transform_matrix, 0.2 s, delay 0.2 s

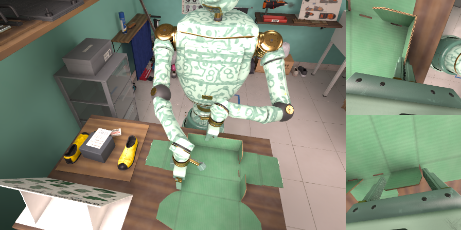R 592 -65 46, -1 0 -100, 100 2 -1, 96. L 381 28 74, -1 -18 -98, -100 -2 1, 3. Base. Camera 1017 1 838, -70 -16 -70, -21 98 -1
right matrix: -0.019 1.000 -0.009 0.592 1.000 0.019 -0.003 -0.065 -0.002 -0.009 -1.000 0.046; gripper: 0.096
left matrix: 0.023 -1.000 -0.007 0.381 -0.984 -0.021 -0.178 0.028 0.178 0.011 -0.984 0.074; gripper: 0.003
base: 0.000 0.000 0.000

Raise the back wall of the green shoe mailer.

right matrix: -0.020 1.000 -0.004 0.574 1.000 0.020 -0.001 -0.066 -0.001 -0.004 -1.000 0.056
left matrix: 0.027 -1.000 -0.013 0.381 -0.984 -0.024 -0.179 0.028 0.178 0.018 -0.984 0.073; gripper: 0.000
